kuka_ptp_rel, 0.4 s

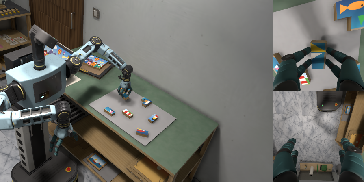R joints 113 48 -97 101 -72 97 144, 461 -191 290, 0 0 -100, 0 100 0, 112, tips 19 -66 131, 19 66 131, -19 66 131, -19 -66 131. L joints 61 111 -86 103 -85 65 63, 278 578 78, 0 1 -100, 30 96 1, 35, tips 18 26 130, 19 -25 131, -19 -25 131, -19 26 131. Torso joints 700. Base. Camera 1129 -761 1301, -39 70 -59, 81 57 15

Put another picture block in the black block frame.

R: PTP_REL {A1 -0.08, A2 -0.12, A3 -0.04, A4 -0.23, A5 -0.03, A6 -0.02, A7 -0.12}
L: PTP_REL {A1 -0.84, A2 7.41, A3 -5.36, A4 -0.53, A5 4.11, A6 -4.63, A7 7.26}
L: GRIP(19.6)
